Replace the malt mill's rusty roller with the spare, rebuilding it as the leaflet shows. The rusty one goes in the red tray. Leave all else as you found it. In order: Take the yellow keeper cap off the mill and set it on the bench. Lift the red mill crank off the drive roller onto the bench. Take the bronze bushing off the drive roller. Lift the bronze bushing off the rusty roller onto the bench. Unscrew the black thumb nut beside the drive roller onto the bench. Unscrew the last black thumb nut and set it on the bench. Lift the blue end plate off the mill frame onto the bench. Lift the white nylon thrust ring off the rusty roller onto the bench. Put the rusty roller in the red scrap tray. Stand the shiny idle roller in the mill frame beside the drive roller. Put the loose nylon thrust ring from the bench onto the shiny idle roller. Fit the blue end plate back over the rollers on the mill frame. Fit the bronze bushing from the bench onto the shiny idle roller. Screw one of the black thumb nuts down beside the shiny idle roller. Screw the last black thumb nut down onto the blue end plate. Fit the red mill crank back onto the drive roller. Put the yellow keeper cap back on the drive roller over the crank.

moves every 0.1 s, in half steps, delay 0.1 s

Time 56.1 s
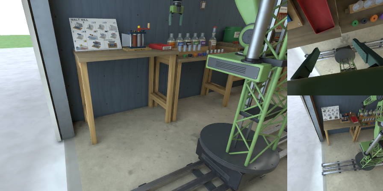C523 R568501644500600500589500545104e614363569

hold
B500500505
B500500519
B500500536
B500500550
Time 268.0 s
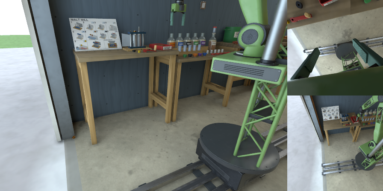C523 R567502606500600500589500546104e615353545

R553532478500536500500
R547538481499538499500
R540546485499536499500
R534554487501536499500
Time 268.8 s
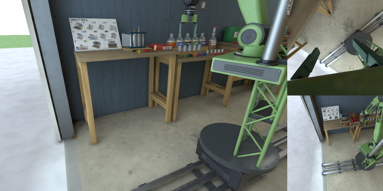C523 R585522599500600500600500490104e615356554

R501562499499526499500
R500540500500518500500
R501522499500510500500
R501512499500504500500
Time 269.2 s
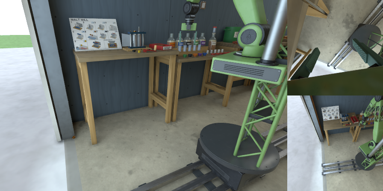C523 R586536598500600500595500470104e607363566

hold
hold
hold
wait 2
B501502500
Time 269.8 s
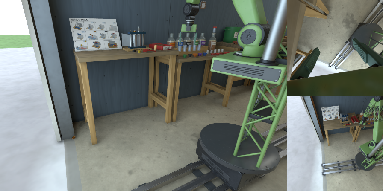C523 R586537598500600500595500468104e607364567

B502507500
B505515500
B508524500
R499502501 B510532500
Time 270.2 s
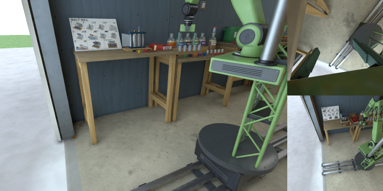C523 R582537596500600500595500468104e604364566

B513539500
B515545499
B517550499
B519555500
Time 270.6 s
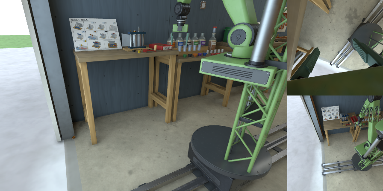C523 R565537588500600500595500468104e588364558

B519559500
B520562499
B522564499
B522565500
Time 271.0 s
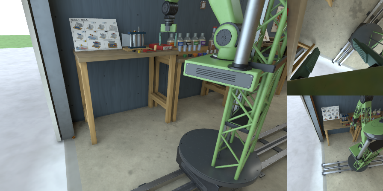C523 R540537576500600500595500468104e564364546

B521565500
B521564499
B520562499
B519559500
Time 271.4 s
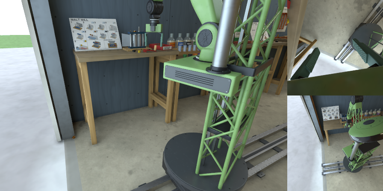C523 R513537563500600500595500468104e536364533

B518554500
B516550499
B515544499
B513538500
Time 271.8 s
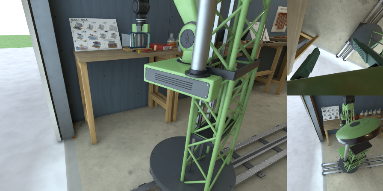C523 R491537552500600500595500468104e513364522

B509531500
B507523500
B506515500
hold
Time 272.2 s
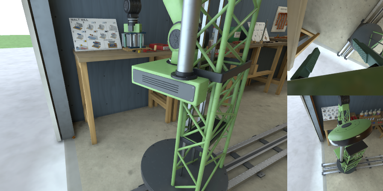C523 R479537546500600500595500468104e499364515

hold
hold
hold
hold
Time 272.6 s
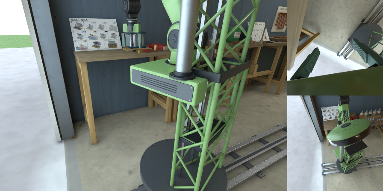C523 R478537546500600500595500468104e498364515

hold
B500500499
B500500495
B500500490
B500500486
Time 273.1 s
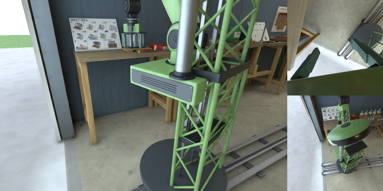C523 R479537547500600500594500467104e499364515

B500500482
B500500477
B500500473
B500500469
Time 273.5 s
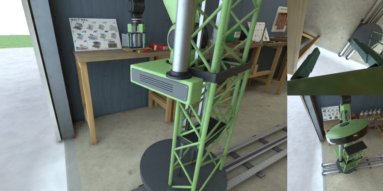C523 R487537551500600500592500461104e503364518

B500500465
B500500461
B500500457
B500500453
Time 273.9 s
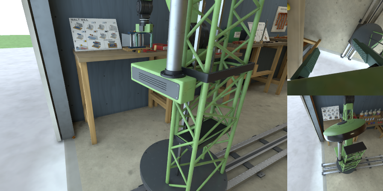C523 R501537558500600500587500451104e513364523

B500500449
B500500446
B500500443
B500500439
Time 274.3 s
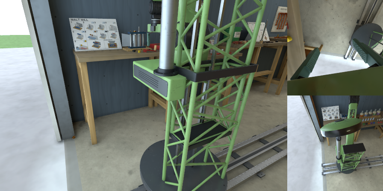C523 R522537565500600500578500437104e528364528

B500500436
B500500433
B500500431
B500500428
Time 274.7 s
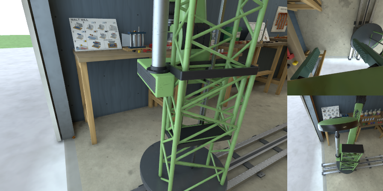C523 R549537569500600500564500423104e547364532

B500500426
B500500424
B500500422
B500500420
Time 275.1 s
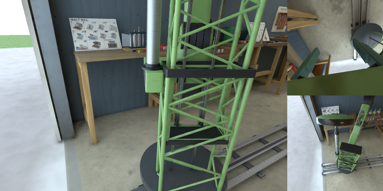C523 R581537566500600500544500410104e570364531

B500500419
B500500418
B500500416
B500500415
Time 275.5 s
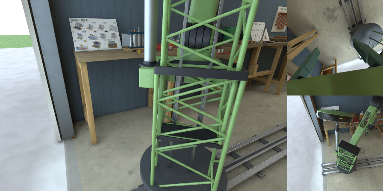C523 R614537555500600500520500402104e595364524

B500500415
B500500415
B500500415
B500500415
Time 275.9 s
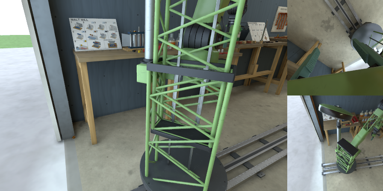C523 R645537535500600500494500400104e618364510

B500500415
B500500416
B500500417
B500500418
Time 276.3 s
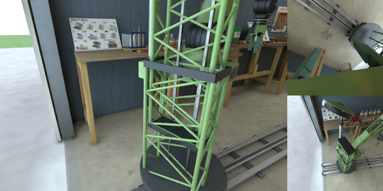C523 R669537508499600500468500405104e636364491

B500500419
B500500421
B500500422
B500500424
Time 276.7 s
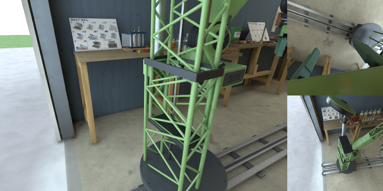C523 R684537477500600500445500416104e648364468

B500500427
B500500429
B500500431
B500500434
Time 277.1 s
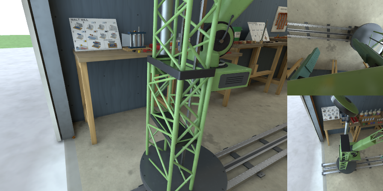C523 R692537447500600500428500431104e654364446

B500500437
B500500440
B500500444
B500500447
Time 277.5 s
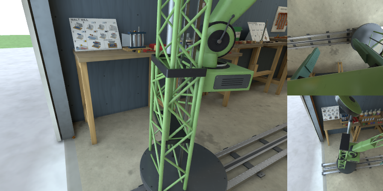C523 R692537420500600500416500446104e655364426

B500500450
B500500454
B500500458
B500500462
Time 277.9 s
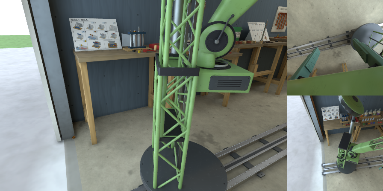C523 R689537400500600500409500459104e653364410

B500500466
B500500470
B500500474
B500500478
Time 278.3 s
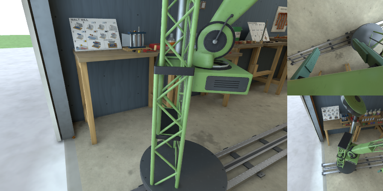C523 R685537386500600500405500468104e650364400

B500500483
B500500488
B500500492
hold
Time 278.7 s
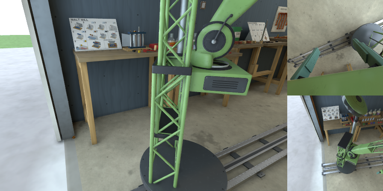C523 R683537380500600500404500473104e649364395

hold
hold
hold
R500500500500466500500
R500500500500432500500
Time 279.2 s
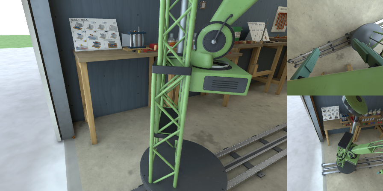C523 R682537380500600500405500470104e648364394

R500500500500420500500
R500500500500420500500
R500500500500420500500
R500500500500420500500
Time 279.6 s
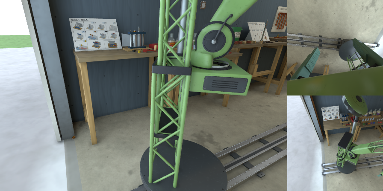C523 R682537380500600500439500421104e648364394

R500500500500420500500
R500500500500420500500
R500500500500422500500
R500500500500436500500
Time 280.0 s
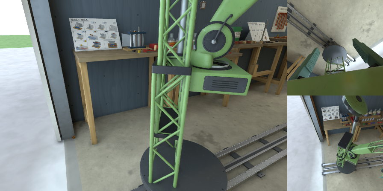C523 R682537380500600500497500400104e648364394

R500500500500468500500
hold
hold
hold
hold
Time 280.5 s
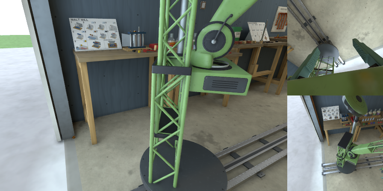C523 R682537380500600500518500402104e648364394

R500500500500466500500
R500500500500432500500
R500500500500422500500
R500500500500422500500
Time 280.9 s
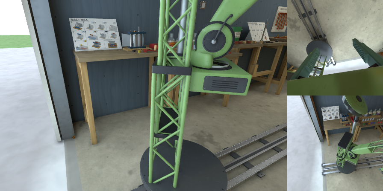C523 R682537380500600500549500413104e648364394

R500500500500422500500
R500500500500422500500
R500500500500422500500
R500500500500424500500
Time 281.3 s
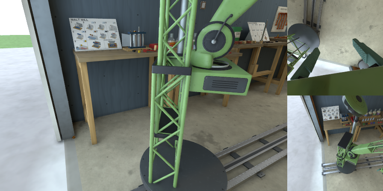C523 R682537380500600500590500456104e648364394

R500500500500424500500
R500500500500422500500
R500500500500442500500
R500500500500476500500
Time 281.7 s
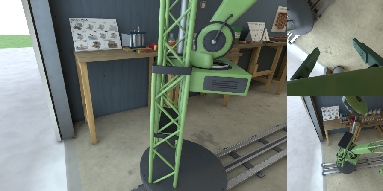C523 R682537380500600500599500513104e648364394

hold
R500500500500500500500
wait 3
B500500502
B500500506
B500500510
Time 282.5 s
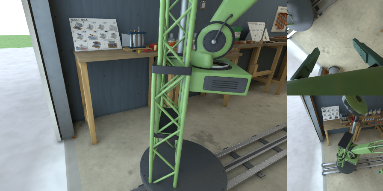C523 R683537380500600500598500518104e648364394

B500500513
B500500517
B500500520
B500500524
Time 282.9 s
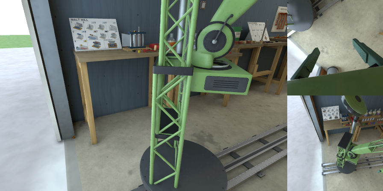C523 R684537385500600500597500522104e650364398

B500500528
B500500531
B500500535
B500500538
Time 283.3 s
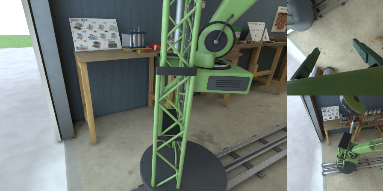C523 R688537396500600500595500530104e652364406

B500500541
B500500545
B500500548
B500500551
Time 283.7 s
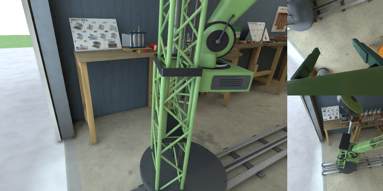C523 R691537413500600500591500542104e655364419

B500500554
B500500557
B500500559
B500500562
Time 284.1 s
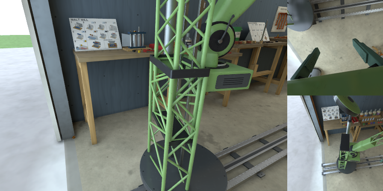C523 R692537436500600500582501557104e655364436

B500500564
B500500567
B500500569
B500500572
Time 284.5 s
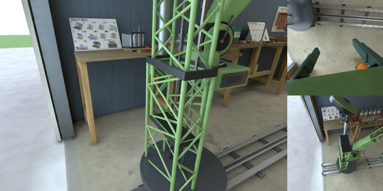C523 R689537463500600500569501572104e652364456

B500500574
B500500575
B500500577
B500500579
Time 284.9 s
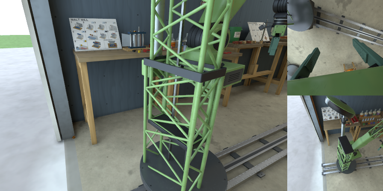C523 R678537493500600499551501586104e644364477

B500500580
B500500581
B500500582
B500500583
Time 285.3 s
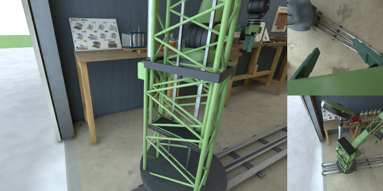C523 R659537521500600499529501596104e630364498

B500500584
B500500585
B500500586
B500500586
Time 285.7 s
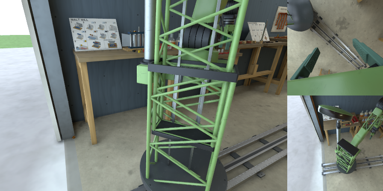C523 R632537545500600499503501600104e610364515

B500500586
B500500586
B500500586
B500500585
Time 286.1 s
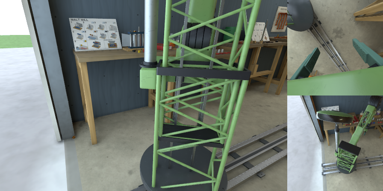C523 R599537562500600499476501597104e586364527

B500500585
B500500584
B500500583
B500500583
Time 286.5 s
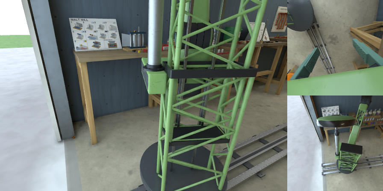C523 R563537569500600499452501587104e560364532

B500500582
B500500580
B500500578
B500500577
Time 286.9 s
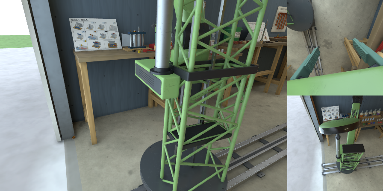C523 R528537566500600500431501572104e534364530

B500500576
B500500574
B500500571
B500500569
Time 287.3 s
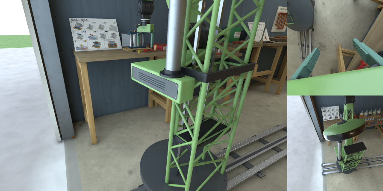C523 R497537556501600500416501554104e512364522

B500500567
B500500565
B500500562
B500500559
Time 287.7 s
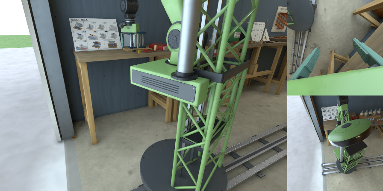C523 R472537542501600500407501536104e494364511

B500500557
B500500554
B500500551
B500500548
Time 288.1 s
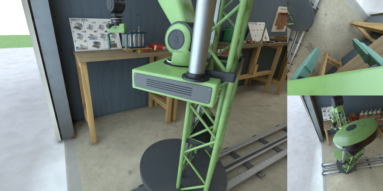C523 R454537525501600500402501518104e480364499

B500500545
B500500541
B500500538
B500500535
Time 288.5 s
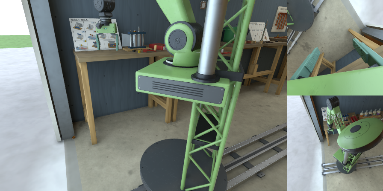C523 R442537510501600500400501504104e471364488

B500500532
B500500528
B500500524
B500500520
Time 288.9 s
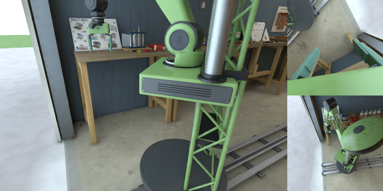C523 R434537498501600500400501494104e466364480

B500500517
B500500513
B500500510
B500500506
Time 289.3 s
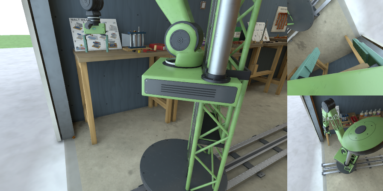C523 R431537492500600500401500489104e464364475

hold
hold
R500500500500534500500
R500500500500568500500
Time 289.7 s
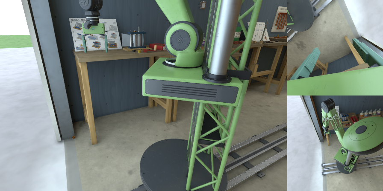C523 R430537490500600500401500488104e463364474

R500500500500578500500
R500500500500580500500
R500500500500580500500
R500500500500578500500
